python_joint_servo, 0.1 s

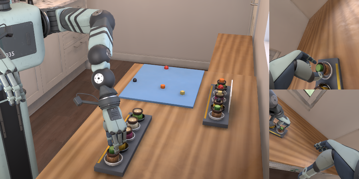R joints 151 43 51 109 64 -9 -27, 511 -236 284, 0 0 -100, 100 0 0, 81, tips 13 -10 103, 18 89 104, 3 90 105, -11 90 102. L joints 99 4 67 61 45 4 -50, 643 -20 71, 0 -1 -100, -93 38 0, 19, tips 13 -17 105, 12 -61 106, 5 -36 60, -8 -34 55. Torso joints 754. Base. Camera 1221 -558 639, -61 66 -43, 74 67 0
right.servo_j([2.632, 0.753, 0.892, 1.910, 1.112, -0.158, -0.480])
right.gripper.move(0.081)
right.move_thumb(0.013, -0.010, 0.103)
right.move_index(0.018, 0.089, 0.104)
right.move_middle(0.003, 0.090, 0.105)
right.move_ring(-0.011, 0.090, 0.102)
left.servo_j([1.736, 0.071, 1.173, 1.067, 0.784, 0.073, -0.878])
left.gripper.move(0.019)
left.move_thumb(0.013, -0.017, 0.105)
left.move_index(0.012, -0.061, 0.106)
left.move_middle(0.005, -0.036, 0.060)
left.move_ring(-0.008, -0.034, 0.055)
torso.move(0.754)
base.move(0.000, 0.000, 0.000)

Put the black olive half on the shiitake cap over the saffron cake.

right.servo_j([2.633, 0.753, 0.893, 1.911, 1.113, -0.158, -0.479])
left.servo_j([1.768, 0.094, 1.183, 1.107, 0.806, 0.068, -0.864])
left.move_index(0.012, -0.061, 0.105)
left.move_middle(0.005, -0.036, 0.062)
left.move_ring(-0.008, -0.034, 0.056)
